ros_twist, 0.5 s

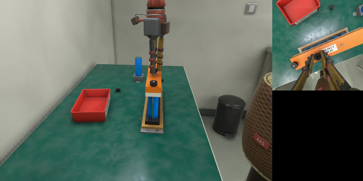R 512 -255 207, -1 0 -100, -65 -76 1, 23. Base. Camera 725 379 444, -19 -87 -45, -98 22 -1

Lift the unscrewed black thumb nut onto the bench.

twist: {linear: {x: 0.093, y: 0.049, z: 0.081}, angular: {x: -0.02, y: 0.00, z: -0.94}}
gripper: {position: 0.014}
cmd_vel: {linear: {x: 0.000, y: 0.000}, angular: {z: 0.000}}
